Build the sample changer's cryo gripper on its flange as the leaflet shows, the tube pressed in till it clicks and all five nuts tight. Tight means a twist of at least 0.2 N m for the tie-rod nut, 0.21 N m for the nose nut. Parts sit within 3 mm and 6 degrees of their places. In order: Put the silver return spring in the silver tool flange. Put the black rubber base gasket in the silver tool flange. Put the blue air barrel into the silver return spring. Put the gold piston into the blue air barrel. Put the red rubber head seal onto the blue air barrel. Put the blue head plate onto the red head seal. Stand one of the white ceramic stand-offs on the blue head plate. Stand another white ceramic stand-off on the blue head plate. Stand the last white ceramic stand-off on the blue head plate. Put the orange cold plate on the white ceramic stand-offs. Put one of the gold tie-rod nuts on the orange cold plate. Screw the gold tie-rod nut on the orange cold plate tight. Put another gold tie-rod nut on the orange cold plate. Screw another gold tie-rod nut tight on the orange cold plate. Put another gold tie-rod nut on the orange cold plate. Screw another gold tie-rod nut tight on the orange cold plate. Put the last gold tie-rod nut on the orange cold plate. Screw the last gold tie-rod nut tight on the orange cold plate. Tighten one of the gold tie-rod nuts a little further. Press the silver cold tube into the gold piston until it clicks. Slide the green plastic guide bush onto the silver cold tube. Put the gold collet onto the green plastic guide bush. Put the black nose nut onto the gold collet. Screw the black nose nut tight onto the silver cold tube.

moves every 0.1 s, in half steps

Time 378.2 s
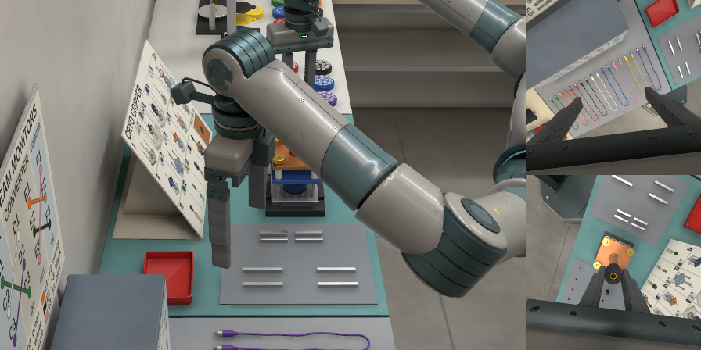C535 R520736651500600500404500473032e575681715 L493696491500600500534500594128e558668453

hold
R502498502
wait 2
R502504502
R502510502
R502514502
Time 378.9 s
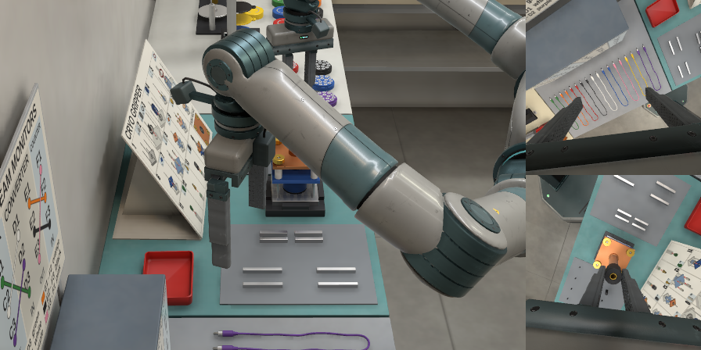C535 R520737651501600500404501471032e575682715 L493696491500600500534500594128e558668453

R502514502
R502514502
R502514502
R502512502
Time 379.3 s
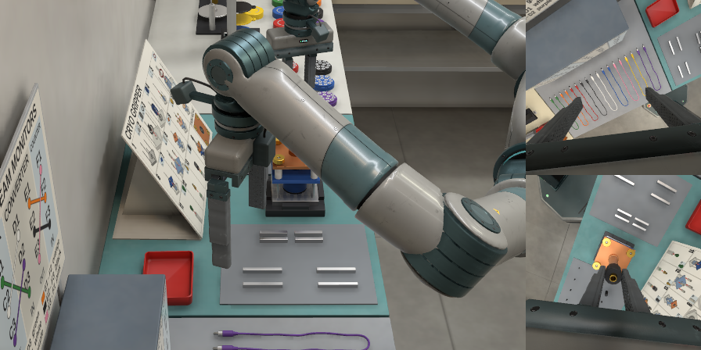C535 R520739651500600500404500471032e574683715 L493696491500600500534500594128e558667453

hold
hold
R503516503
R503520503500504500500
R503522503500528500500
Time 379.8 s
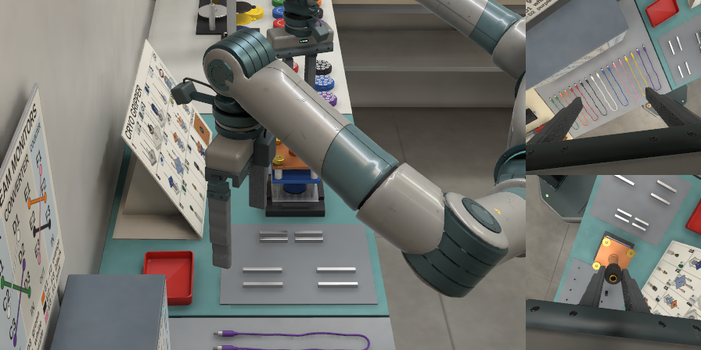C535 R520739651500600500404500471032e574683716 L493696491500600500534500594128e558667453

R503522503500558500500
R503522503500594500500
R503522503500618500500e505482497
R503522503500632498500e505478495
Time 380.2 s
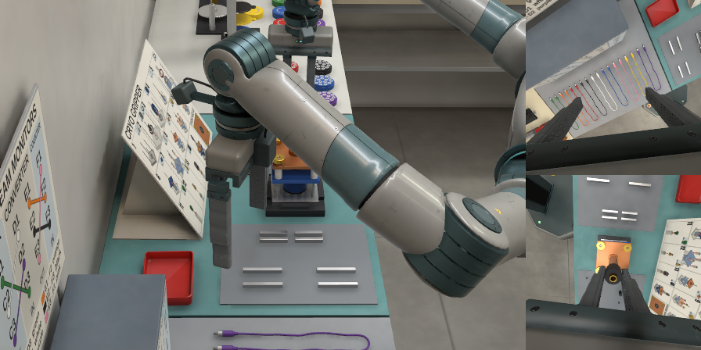C535 R520739651500600500400500505032e575681715 L493696491500600500534500594128e558667453

R503520503500638498500e505476493
R503520503500640498500e505478493
R503520503502640500500e505478493
R503520503502640500500e504476491
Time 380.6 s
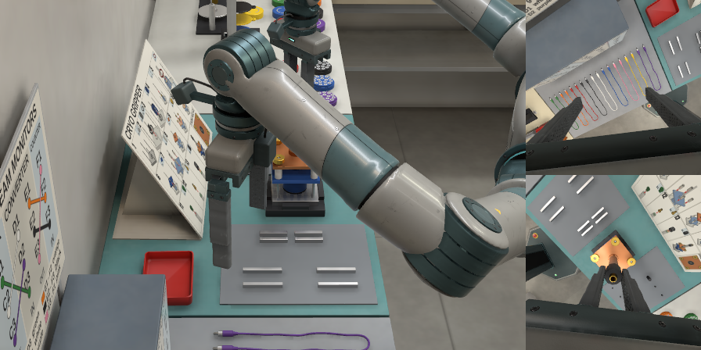C535 R519739651500600500439500579032e577676715 L493696491500600500534500594128e558667453

R503520503500640500500e506474490
R503520503500640500500e506472489
R503520503500640498500e505472487
R503520503500640498500
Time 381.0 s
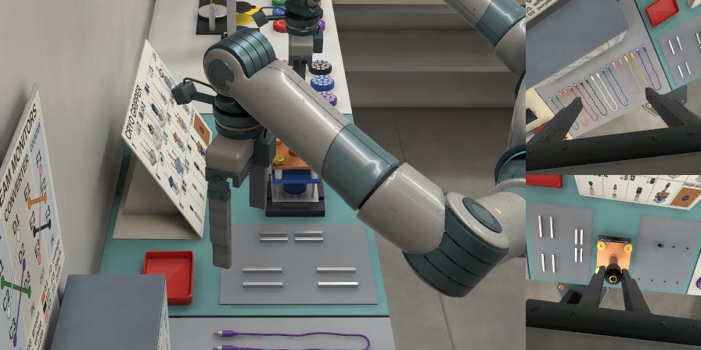C535 R519739651499600500503500600032e579670713 L493696491500600500534500594128e558667453

R503520503500640498500
R502520502500640500500
R502520502500640500500
R502520502500640500500e506464478
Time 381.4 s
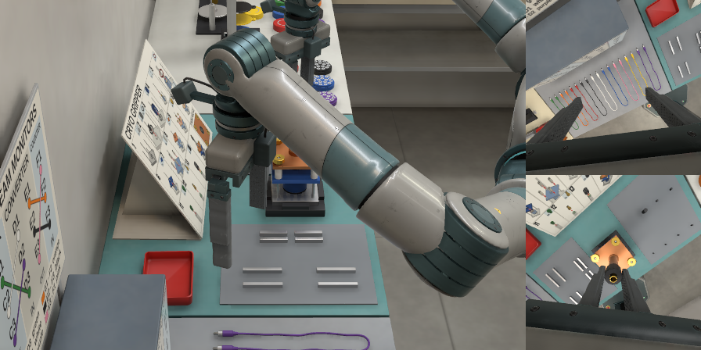C535 R519739651499600500579500561032e581664710 L493696491500600500534500594128e558667453

R503520503500640500500e505464476
R503520503500640498500e506462472
R503520503500634500500
R503520503500598500500
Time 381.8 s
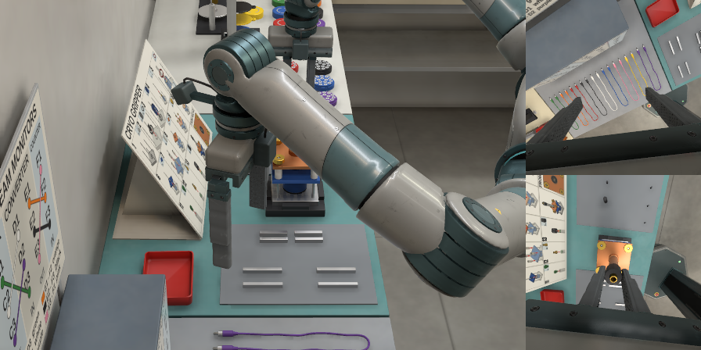C535 R519739651500600500599500488032e583657706 L493696491500600500534500594128e558667453

hold
hold
hold
hold
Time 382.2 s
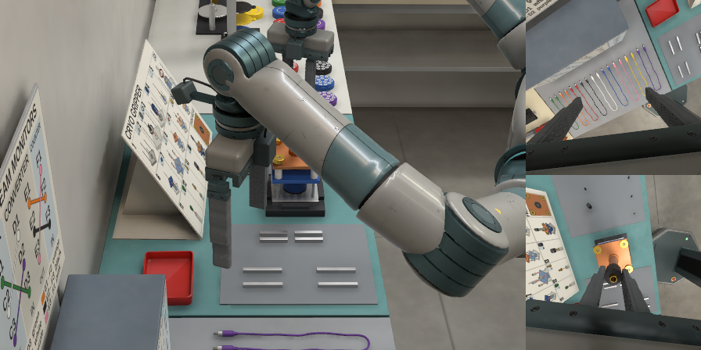C535 R520739651500600500594501465032e584655705 L493696491500600500534500594128e558667453

hold
R502520502500502500510
R502520502500502500507
R502516502
